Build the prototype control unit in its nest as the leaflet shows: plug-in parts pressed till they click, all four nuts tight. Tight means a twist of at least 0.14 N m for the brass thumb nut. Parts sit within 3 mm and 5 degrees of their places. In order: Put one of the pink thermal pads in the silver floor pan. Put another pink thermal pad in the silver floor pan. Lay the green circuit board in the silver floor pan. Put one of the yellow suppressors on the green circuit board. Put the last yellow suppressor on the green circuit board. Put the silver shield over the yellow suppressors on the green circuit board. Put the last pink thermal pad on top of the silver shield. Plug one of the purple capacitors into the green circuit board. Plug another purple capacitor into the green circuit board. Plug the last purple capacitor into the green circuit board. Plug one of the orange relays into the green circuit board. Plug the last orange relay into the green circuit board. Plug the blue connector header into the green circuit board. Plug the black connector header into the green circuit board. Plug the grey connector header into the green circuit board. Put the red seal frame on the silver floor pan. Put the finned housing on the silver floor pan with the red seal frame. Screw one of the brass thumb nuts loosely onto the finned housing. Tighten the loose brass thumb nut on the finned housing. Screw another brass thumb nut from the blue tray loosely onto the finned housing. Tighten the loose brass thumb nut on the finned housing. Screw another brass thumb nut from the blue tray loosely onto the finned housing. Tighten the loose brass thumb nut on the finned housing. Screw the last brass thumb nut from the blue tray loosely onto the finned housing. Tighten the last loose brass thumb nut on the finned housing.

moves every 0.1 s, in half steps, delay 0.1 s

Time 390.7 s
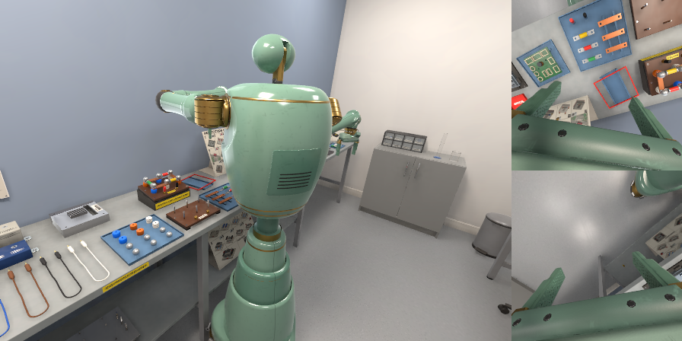C521 R646601594501600499406500466110e582570568 L461580564500600500406500466110e409530515

hold
R502498498
R504496497500500498500
R509492496499498494500
R517486495498498490500 L500498498
R523480492498496488500
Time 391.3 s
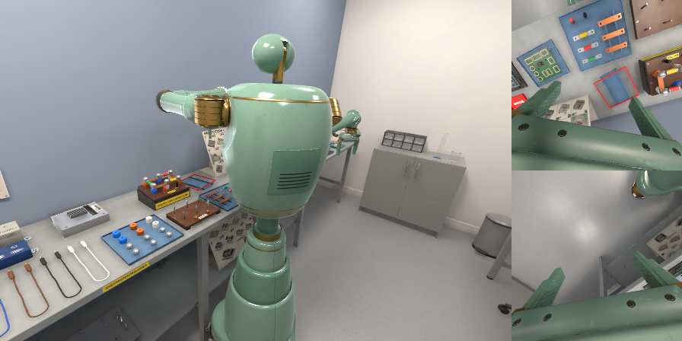C521 R647599593503600499406503465110e583570568 L461580564500600500406500466110e409530515

R529474491495494485500e515508493
R533468490494494481500e521514490
R535460490494492477500e521514490
R538454487493490473500e522512488
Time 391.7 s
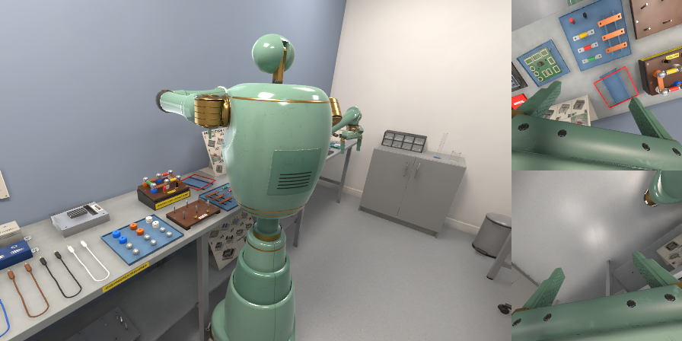C521 R653593591516599496409513461110e586572566 L461580564500600500406500466110e409530515

R538448487490490469500e524512487
R539440489488488468500e528514485
R535434492485486464500e532514484
R533426494485484460500e533516482
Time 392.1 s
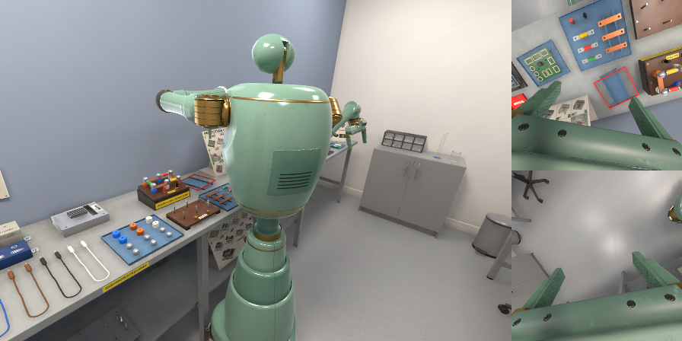C521 R661581589539592490418530452110e592575563 L461580564500600500406500466110e409530515

R526424497482482459500e535516479
R516420501480480457500e536514477
R507418507478478455500e540514474
R496416511473476452500e542514472
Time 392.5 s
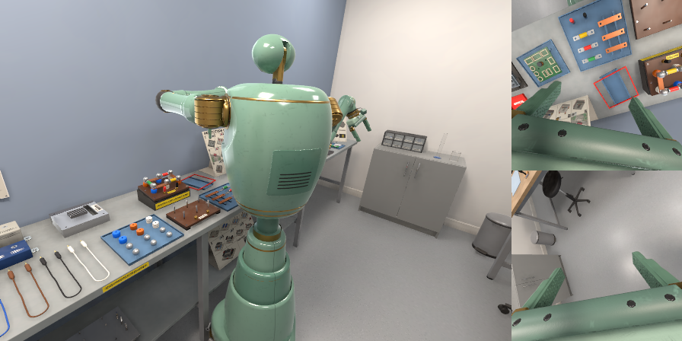C521 R666564589566573486437544436110e600578558 L461580564500600500406500466110e409530515

R485418517470474449500e543514470
R472424523466474447500e543512468
R457432530459472444500e543510468
R443440535455470441500e543508466
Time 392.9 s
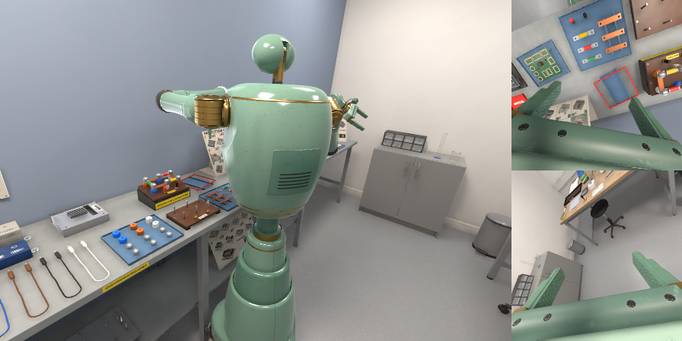C521 R661547594591539487469544416110e608580552 L461580564500600500406500466110e409530515

R428450540448470436500e540508464
R413456544440470430500
R396462554437470422500
R381464562442470415500e530502474
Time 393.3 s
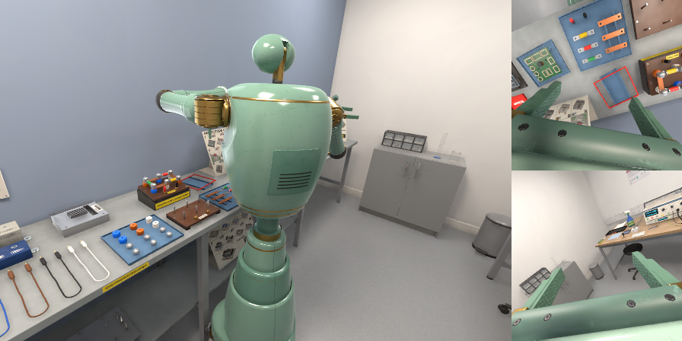C521 R644537603599489504505511401110e616581545 L461580564500600500406500466110e409530515

R374466570452468415500e521500480
R375468574465466421500e516496489
R383468572477462431500e516490497
R387472573483456442500e513490502
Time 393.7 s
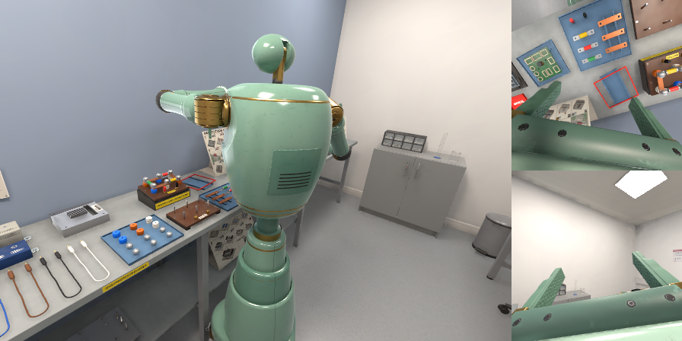C521 R618531618574442535521470407110e619581543 L461580564500600500406500466110e409530515

R386476576487450450500e511486506
R388486575486446458500e510484508
R385496572483442462500e510484508
R384510566479440465500e510484508
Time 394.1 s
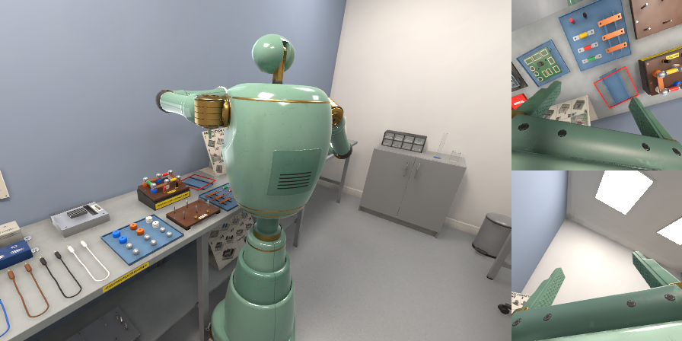C521 R594527634533429562539451422110e620579545 L461580564500600500406500466110e409530515

R381526560476436468500e510482510
R381540552470436471500e510482510
R386554543465438474500e510482510
R390568530459438477500e510480510
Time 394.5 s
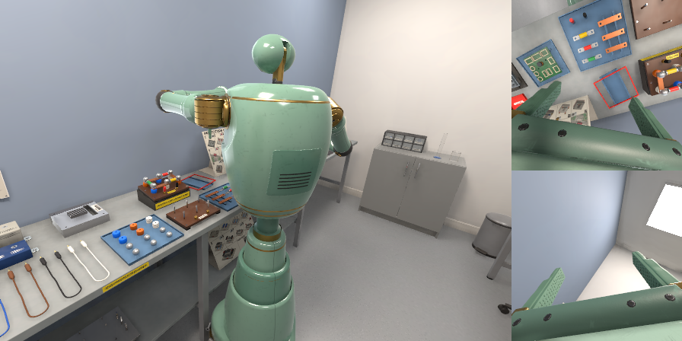C521 R569534647487440579553428455110e620576548 L461580564500600500406500466110e409530515

R397580517453438478500e510480508
R407590503451442478500e508482509
R417598489447446479500e508480511
R429602476443448478500e508480511
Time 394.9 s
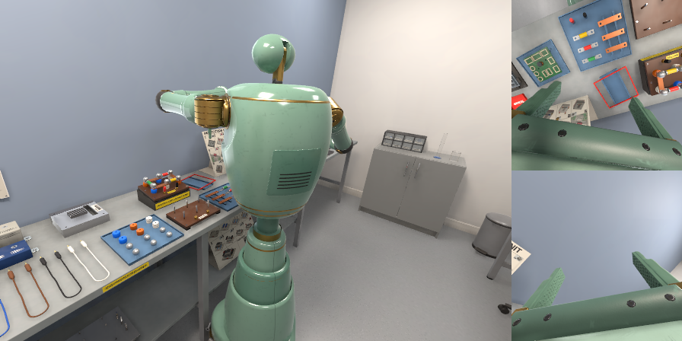C521 R547553650445473579550413505110e622573550 L461580564500600500406500466110e409530515

R443602464441452478500e506480511
R457600455441456478500e506482509
R470598445441460476500e504482511
R482588434444462474500e504480513
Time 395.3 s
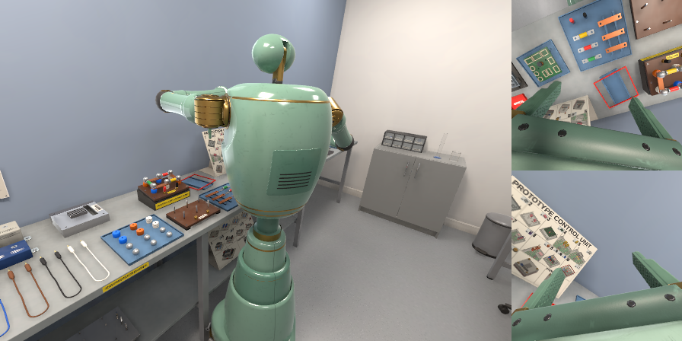C521 R536575641420514559527421555110e623569551 L461580564500600500406500466110e409530515

R491578426448464469500e503476516
R496560423457462465500e499472518
R498540421468458459500
R499516419485450454500
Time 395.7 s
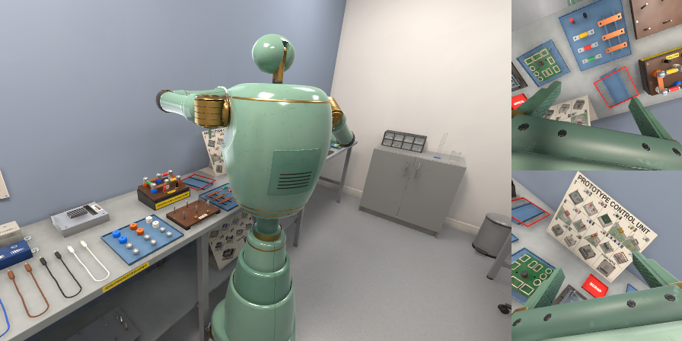C521 R534591626416549525492443582110e623564555 L461580564500600500406500466110e409530515

R501492427504444455500e494446536
R503474440517442460500e494438536
R508466454526442465500e494438532
R516466463529446468500e494440525
